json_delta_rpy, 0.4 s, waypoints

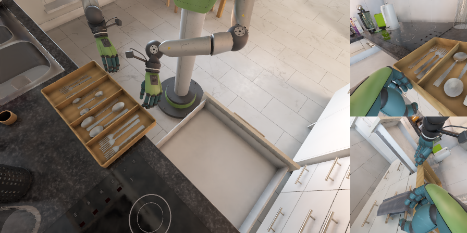R 549 -263 152, 28 -6 -96, 54 84 10, 32, tips 15 24 124, 22 70 126, 4 71 125, -12 71 121, -27 72 109. L 682 -40 157, 32 -30 -90, -78 -63 -7, 32, tips 15 -23 124, 20 -69 126, 4 -70 125, -13 -70 122, -28 -73 109. Camera 1019 185 801, -44 -9 -90, -32 95 6

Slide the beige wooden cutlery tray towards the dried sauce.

{"right": {"position": {"x": 37.3, "y": -18.5, "z": -0.2}, "rotation": {"roll": 0.0, "pitch": 0.0, "yaw": -0.1}, "grip": 0.34, "thumb": {"thumb_x": 0.2, "thumb_y": 0.2, "thumb_z": 0.0}, "index": {"index_x": 0.0, "index_y": -0.1, "index_z": 0.0}, "middle": {"middle_x": 0.0, "middle_y": 0.8, "middle_z": -0.3}, "ring": {"ring_x": 0.0, "ring_y": -0.1, "ring_z": 0.0}, "little": {"little_x": -1.1, "little_y": 0.3, "little_z": 0.1}}, "left": {"position": {"x": 37.5, "y": -18.6, "z": 0.9}, "rotation": {"roll": 0.0, "pitch": -0.2, "yaw": -0.1}, "grip": 0.34, "thumb": {"thumb_x": 0.0, "thumb_y": -0.1, "thumb_z": 0.0}, "index": {"index_x": 1.0, "index_y": -2.0, "index_z": 0.0}, "middle": {"middle_x": 0.0, "middle_y": -0.1, "middle_z": 0.0}, "ring": {"ring_x": 0.0, "ring_y": 0.2, "ring_z": 0.0}, "little": {"little_x": -0.1, "little_y": -0.2, "little_z": 0.0}}}
